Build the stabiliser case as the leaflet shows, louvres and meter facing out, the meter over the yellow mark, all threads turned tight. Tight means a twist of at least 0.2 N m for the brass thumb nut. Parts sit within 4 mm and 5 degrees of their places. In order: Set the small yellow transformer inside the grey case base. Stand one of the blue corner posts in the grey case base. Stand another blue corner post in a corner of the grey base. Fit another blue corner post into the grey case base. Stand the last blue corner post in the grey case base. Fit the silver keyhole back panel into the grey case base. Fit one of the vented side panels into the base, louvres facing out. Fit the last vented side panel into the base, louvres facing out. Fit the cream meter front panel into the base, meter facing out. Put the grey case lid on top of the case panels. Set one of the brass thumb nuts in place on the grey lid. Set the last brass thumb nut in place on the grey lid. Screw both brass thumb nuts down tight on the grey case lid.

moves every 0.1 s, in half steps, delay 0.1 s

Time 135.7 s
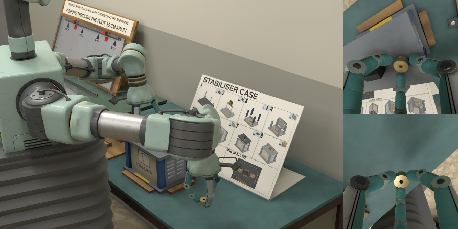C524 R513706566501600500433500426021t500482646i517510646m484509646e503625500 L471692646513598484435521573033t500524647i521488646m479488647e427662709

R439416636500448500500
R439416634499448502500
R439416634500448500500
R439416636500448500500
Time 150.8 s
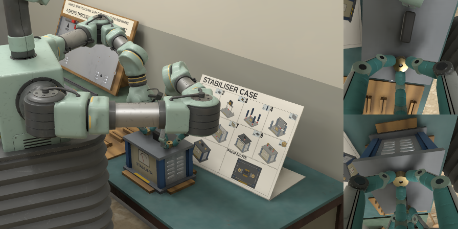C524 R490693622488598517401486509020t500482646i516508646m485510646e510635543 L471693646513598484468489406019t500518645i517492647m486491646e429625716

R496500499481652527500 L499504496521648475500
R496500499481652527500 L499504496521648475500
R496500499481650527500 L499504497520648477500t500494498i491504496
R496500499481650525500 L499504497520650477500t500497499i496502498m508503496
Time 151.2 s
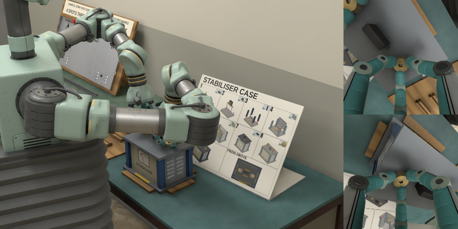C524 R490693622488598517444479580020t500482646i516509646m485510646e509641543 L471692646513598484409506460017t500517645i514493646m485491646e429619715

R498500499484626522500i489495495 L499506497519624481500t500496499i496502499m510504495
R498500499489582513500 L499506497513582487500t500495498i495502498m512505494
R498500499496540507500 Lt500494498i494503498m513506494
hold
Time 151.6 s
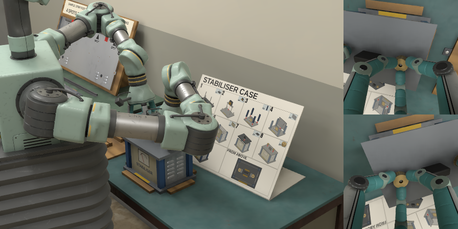C524 R490693622488598516513485598020t500482646i516509647m485509646e508647544 L471692646513598484406517529017t500518645i513493645m485491646e430614714

Lm512507494
hold
Rt500505498i492496496m507495497 Lt500495498i495503498m509506495
R496496499t500502499i497499499m502498499 L499502497t500498499i498501499m503502498
R496494499500492500500t500499500i501500500m499500500 L499498497499492502500t500501500i501500500m500499500
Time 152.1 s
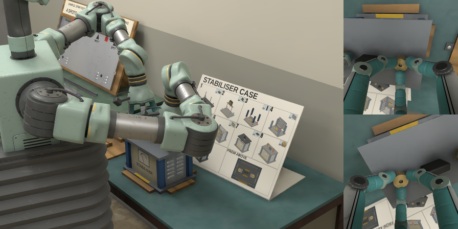C524 R490693622488598517519486597020t500482646i517509647m485509646e507648544 L471692646513598484408518535017t500517645i513493645m486491646e430614714

R496492499506452494500t500498500i502501500m498501500 L499498497496454507500t500502500i502499500m498499500
R498492499511408485500t500497500i503502500m498501500 L499496496489408515500t500504500i503498500m497498500
R498494499518370478500t500497500i503502500m498502500 L497496495483372520500t500504500i504497501m496498500e501526503
R499494497519354475500 L497496495480356523500
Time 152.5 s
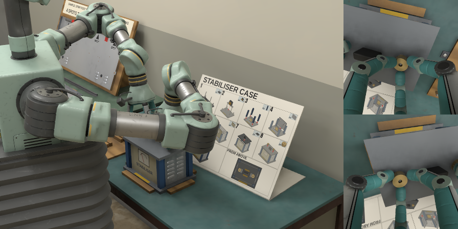C524 R490692622487598516490483598026t500479646i519510647m482511646e508646544 L471692646513598484401514508022t500521645i515492645m483489647e430615714

R499496497521350475500 L497498497480352523500t500501500i504497501m497498500
R499496497521348475500t500499500i502501500m499501500 L499498497480352523500t500501501i503498501m497499500
R499498497521348475500i501501500m498500500 L498498499482350523500t500501501i503498501
R499498497519348475500t500499500 L498498499481350525500
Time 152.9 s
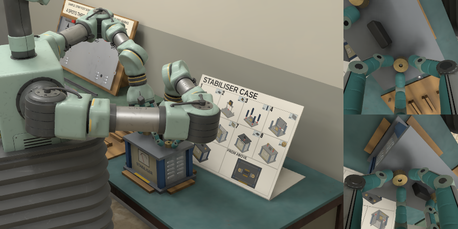C524 R490692622487598516420480556030t500477646i521511647m481512646e509639543 L471692646513598484426499433030t500523646i519489646m480487647e429620715

R499498497519348473500 L499496497479350525500t500501500i502499500
R499496497521348473500 L499498497480350523500t500501500
R499496497521348475500 L499498497480350523500
R499498497519348475500 L499498497480350523500
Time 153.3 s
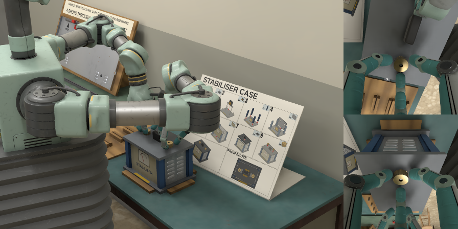C524 R490692622488598517403492475032t500476646i521512647m479512646e510632543 L471692646513598484500484401033t500524646i521488646m479487647e429626716

R499498497519348475500 L499498497479350525500
R498498499519348475500 L499498497479350525500
R498498499521348475500 L498498499481350525500
R499498497521346475500 L499498497482350523500
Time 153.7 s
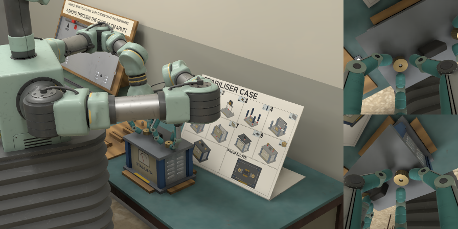C524 R490692622487598516454509412032t500476646i521512647m479512646e510627544 L471692646513598483574480436033t500524646i521488646m479487647e428633716

R499498497521346475500 L499496497482350523500e501536496
R497496497521348473500 L499496496480350523500
R499496497521348473500 L497498497480350523500
R499496497521348473500 L499498497479352525500
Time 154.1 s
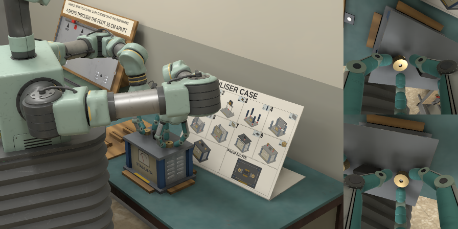C524 R490692622487598516537520409032t500476646i521512647m479512646e510622544 L471692646513598484598489514033t500524646i521488646m479487647e428639715

R499498497519348475500 L499498497479352525500
R499498497519348475500 L499498497479350525500
R499498497519348475500 L499498497481350525500
R499498497521346475500 L499498497481350525500
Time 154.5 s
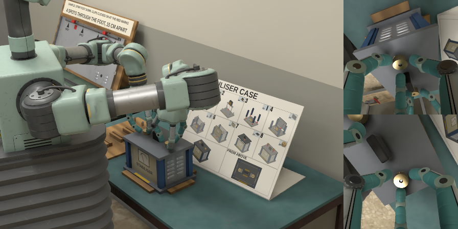C524 R490692622487598516594517470032t500476646i521512647m479512646e509618545 L471692646513598483556507582033t500524646i521488646m479487647e428647714

R499498497521346475500 L499498497482350523500
R499498497521348475500 L499498497480350523500
R499500497519348473500 L499500497480350523500
R498504499519356475500 L499504497480358523500
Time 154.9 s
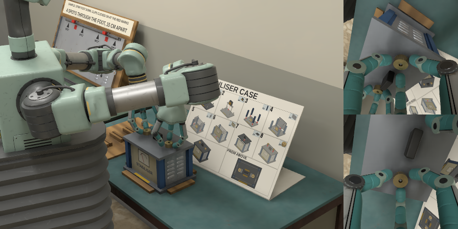C524 R490692622487598517586503552032t500476646i521512647m479512646e509615545 L471692646513598484476519595033t500524646i521488646m479487647e428654712

R496502499514394482500 L499504497486396517500
R498502499508438490500
hold
R499498497
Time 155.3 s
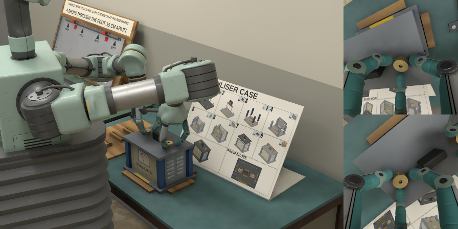C524 R490693622487598516545491589032t500476646i521512647m479512646e508614546 L471693646513598484429521567033t500524646i521488646m479487647e428661709

hold
L497498497500500500500
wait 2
R499500497t500504501i495497500m503498501 L498498499t500496500i497502500m504503500
R499500497500502500500
